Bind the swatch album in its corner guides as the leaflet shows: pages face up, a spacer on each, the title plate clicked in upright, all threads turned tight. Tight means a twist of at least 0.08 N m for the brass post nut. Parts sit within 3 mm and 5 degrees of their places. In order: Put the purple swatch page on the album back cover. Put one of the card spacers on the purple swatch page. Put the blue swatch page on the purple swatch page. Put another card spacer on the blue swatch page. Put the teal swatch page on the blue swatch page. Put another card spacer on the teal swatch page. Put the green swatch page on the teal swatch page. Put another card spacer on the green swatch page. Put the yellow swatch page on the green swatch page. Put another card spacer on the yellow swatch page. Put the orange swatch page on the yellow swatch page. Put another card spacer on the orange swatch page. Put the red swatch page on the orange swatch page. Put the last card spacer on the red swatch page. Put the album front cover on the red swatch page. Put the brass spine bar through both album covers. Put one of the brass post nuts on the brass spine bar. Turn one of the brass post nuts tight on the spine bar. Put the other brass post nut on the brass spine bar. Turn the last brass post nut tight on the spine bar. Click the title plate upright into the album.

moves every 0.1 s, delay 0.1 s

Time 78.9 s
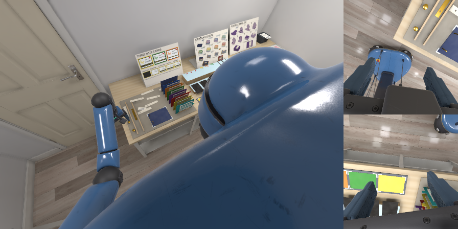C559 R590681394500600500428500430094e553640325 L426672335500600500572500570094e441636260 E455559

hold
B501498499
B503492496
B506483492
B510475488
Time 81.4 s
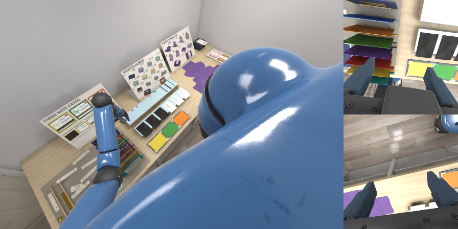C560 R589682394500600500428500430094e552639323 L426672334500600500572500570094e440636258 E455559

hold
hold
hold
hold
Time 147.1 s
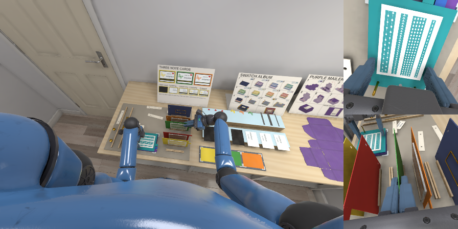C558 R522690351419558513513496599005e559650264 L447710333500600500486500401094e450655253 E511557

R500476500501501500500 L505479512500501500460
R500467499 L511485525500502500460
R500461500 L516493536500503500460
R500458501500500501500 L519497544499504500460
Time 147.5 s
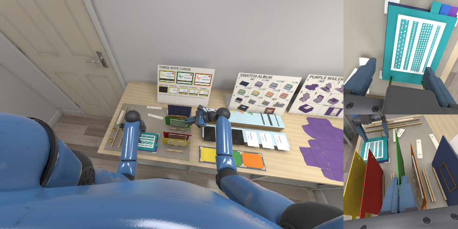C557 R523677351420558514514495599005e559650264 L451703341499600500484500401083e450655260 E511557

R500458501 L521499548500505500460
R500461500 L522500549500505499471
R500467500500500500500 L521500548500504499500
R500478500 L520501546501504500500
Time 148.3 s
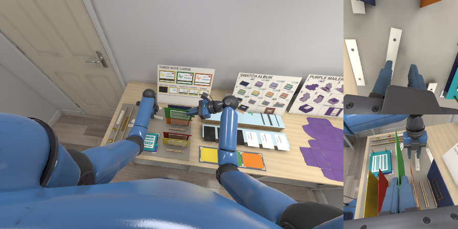C558 R523655351419557515515495599005e560649268 L468706379499600499472499404032e456644299 E511557

L503509507501501500500
L500505502
hold
L500500500
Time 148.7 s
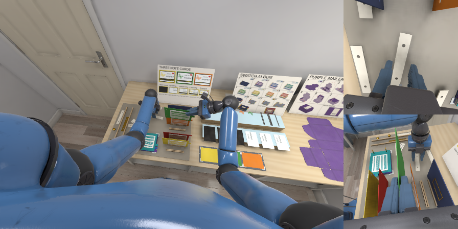C558 R523655351419557515515495599005e560649268 L470710383500600500471500404032e457641304 E511557

hold
hold
L500502501
L500504501
L500506501
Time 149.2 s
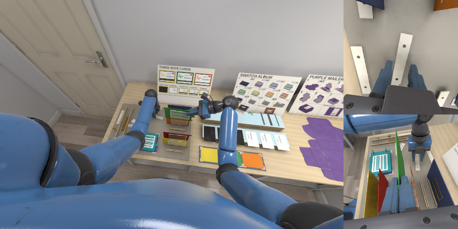C558 R523655351419557515515495599005e560649268 L470711383500600500471500404032e457641304 E511557

L500509500500501500500
L500510500
L500508500
L500505500
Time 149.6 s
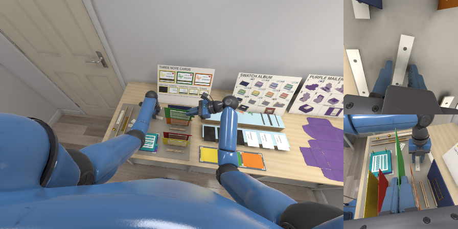C558 R523655351419557515515495599005e560649268 L470715383500600500470500405032e458641306 E511557

L499503500
hold
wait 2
L500501500500500500468
hold
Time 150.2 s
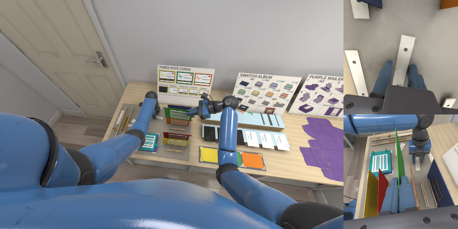C558 R523655351419557515515495599005e560649268 L470715383500600500470500405032e457640306 E511557

hold
hold
hold
hold
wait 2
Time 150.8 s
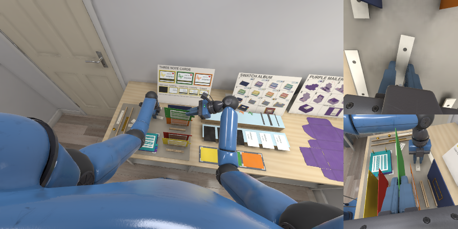C558 R523655351419557515515495599005e560649268 L470715383500600500470500405021e458640306 E511557

L500498499
L499493498500499500500
L497484495500496500500
L494477491500493500500
L491474486500489500500
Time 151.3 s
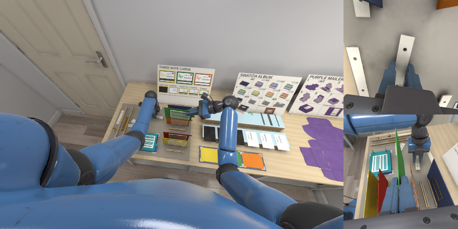C558 R523655351419557515515495599005e560649268 L469710382500600500474500403021e457643302 E511557

L488475482499485500500
L488483482499483500500
L488492482499482500500
L488497482499482500500
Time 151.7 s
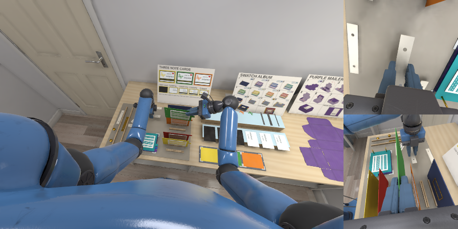C557 R523655351419557515514495599005e560649268 L464702376500600500493500400021e455646296 E511557

L488499483500482500500
L489500483500481500500
L489500482500481500500
L488500482500482500500
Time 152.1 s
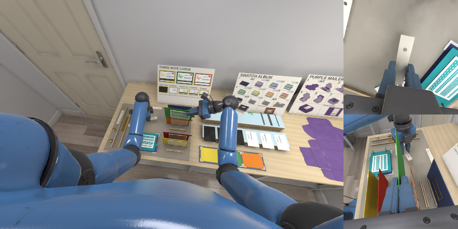C558 R523655351419557515515495599005e560649268 L458701367500600500526500403021e452650286 E511557

L488500483500482500500
L488500483500482500500
L489500483499482500500
L489500483499482500500
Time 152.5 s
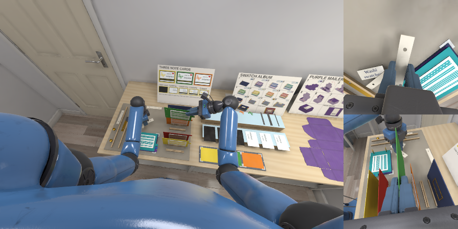C558 R523655351419557515515495599005e560649268 L454701360500600501548500413021e451652280 E511557

L488500482500482500500
L488500482500482500500
L488500483500482500500
L489500483500482500500
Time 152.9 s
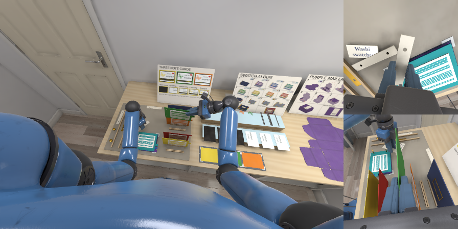C558 R523655351419557515515495599005e560649268 L448701352501600500571500430021e450654273 E511557

L489500482500481500500
L488500483499481501500
L488501483499482501500
L489500482500482500500
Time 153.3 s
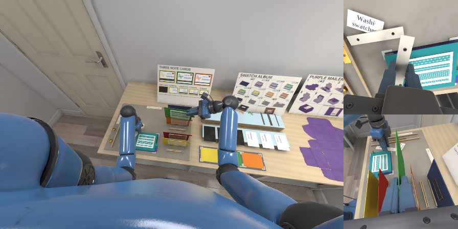C558 R523655351419557515515495599005e560649268 L442701344500600500590500456021e449655264 E511557

L489500483500482500500
L489501484500484500500
L490502486500487500500
L494503491500492500500
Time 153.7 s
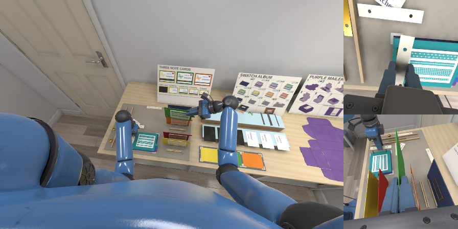C558 R523655351419557515515495599005e560649268 L438702337500600500598500479021e450655259 E511557

L497503495
hold
hold
hold
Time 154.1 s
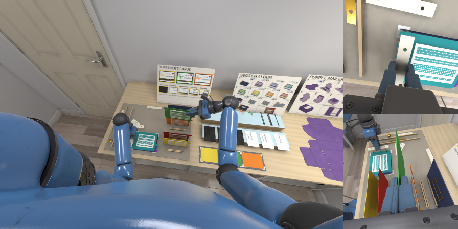C558 R523655351419557515515495599005e560649268 L436703334500600500599500486021e450655256 E511557

L500500500500499500500
hold
L500502500
L500503500
L500505500
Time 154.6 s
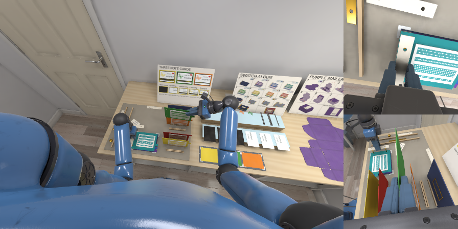C558 R523655351419557515515495599005e560649268 L436703334500600500599500487021e450655256 E511557

L500507500
L500511499
L500514499
L500514500
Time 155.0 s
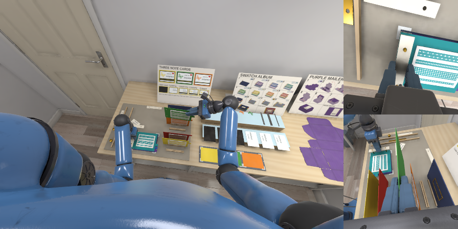C558 R523655351419557515515495599005e560649268 L436707334500600500599500486021e450655256 E511557

L500512500500500501500
L500507500
L500503500500500500510
L500501500500500500506
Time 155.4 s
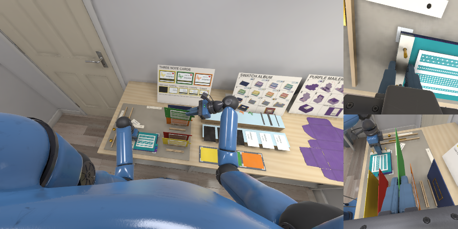C558 R523655351419557515515495599005e560649268 L436712334500600500599500487021e450655256 E511557

hold
hold
hold
hold
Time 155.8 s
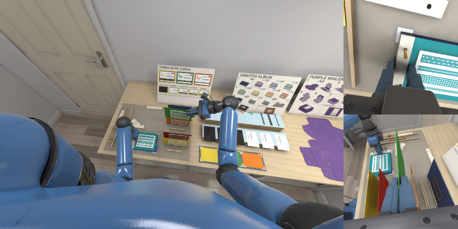C558 R523655351419557515515495599005e560649268 L436712335500600500599500487027e450655256 E511557

R498501500497501501500 L500495499
R496502500494502502500 L500488499
R493503499490503504500 L500481501500502500500
R491504498486505505500 L501477503501505499540
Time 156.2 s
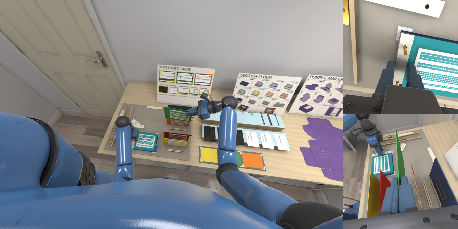C558 R521656351418556513517502599005e560649268 L436708334500600500599500486027e450655256 E511557

R490504498484506505500 L503480506503510499540
R489504498484505505500 L504486508504514498540
R489505498484505505500 L505489508505516498540
R489505499483505505500 L505491508506517499540
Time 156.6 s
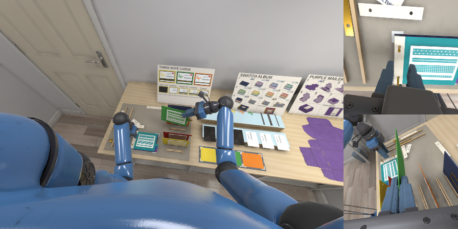C558 R516659350414551506524530592005e559648270 L438700338503600506594499466042e450655257 E511557

R489504499483505506500 L505491508506518499540
R489504498484506506500 L505490509506517499537
R489505498484506505500 L505490509506517500500
R489505499483505505500 L505490508506517500500
